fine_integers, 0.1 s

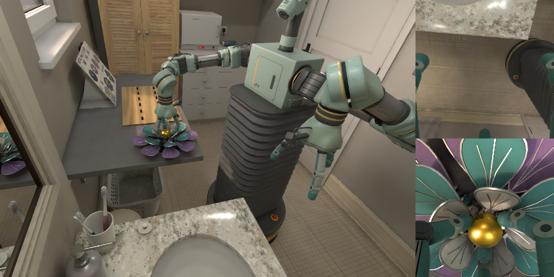R 536 -96 70, 0 0 -100, 4 100 0, 40, tips 0 -26 145, 25 12 146, -26 14 145. L 373 477 275, 0 0 -100, 40 -91 0, 142, tips 0 82 147, 71 -41 147, -71 -41 147. Base. Camera 819 707 645, -44 -69 -58, -87 48 9
53563,-9615,6972,-613,-31393,16,3966,0,-2599,14482,2502,1211,14553,-2607,1424,14546,37257,47749,27541,30729,6481,-3,14210,0,8200,14657,7108,-4106,14653,-7109,-4104,14653,0,0,0

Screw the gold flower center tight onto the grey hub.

53630,-9540,7244,210,-31388,32,4050,0,-2681,14512,2344,1225,14513,-2696,1486,14577,37273,47731,27547,30742,6484,10,14210,0,8202,14656,7109,-4107,14652,-7109,-4104,14653,-13,-17,-3
